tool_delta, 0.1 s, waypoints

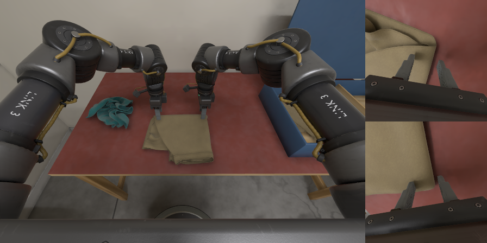R 100 538 475, 1 99 -12, -1 12 99, 50. L -118 538 471, 0 99 -13, -2 13 99, 50. Base. Head 0 52. Camera 577, 0 79 62, 100 0 0

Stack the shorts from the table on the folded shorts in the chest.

R502501520500501501500 L500501519499499501500 B500500500 E501500
